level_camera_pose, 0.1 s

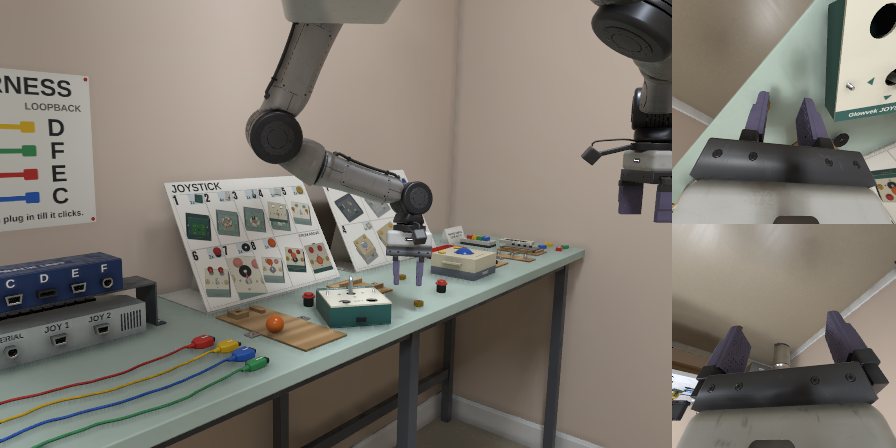R 538 114 938, 0 100 0, -5 0 100, 94. L 157 293 1148, -2 99 -15, -99 -1 12, 36. Base. Camera 362, 0 15 99, 100 -1 0
R634529485500600500495500600094 L539573537498599485401499512036 B500500500

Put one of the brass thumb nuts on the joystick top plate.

L545578542499600497402500520036
